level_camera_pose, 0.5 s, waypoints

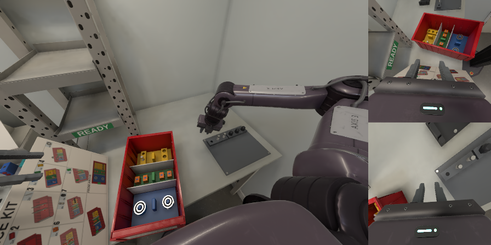R 112 511 440, -10 95 28, 98 15 -14, 26. L -387 309 147, 46 77 45, 46 23 -86, 50. Base. Head -24 45. Camera 645, 0 71 70, 100 0 0
R528628360490595528598515486026 L403577287546577545546523414050 B500500500 E500500

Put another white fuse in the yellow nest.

R553636369488591539596500528026 E501500
